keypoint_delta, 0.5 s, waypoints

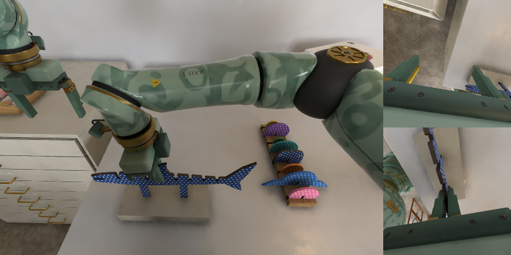R -71 352 220, 17 99 0, 3 0 100, 6. L -327 276 346, 0 100 0, 100 0 0, 110. Base. Head 0 43. Camera 485, 0 69 73, 100 0 0

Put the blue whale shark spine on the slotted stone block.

R500514500501499506501499495 L500500500500501500500500501 B500500500
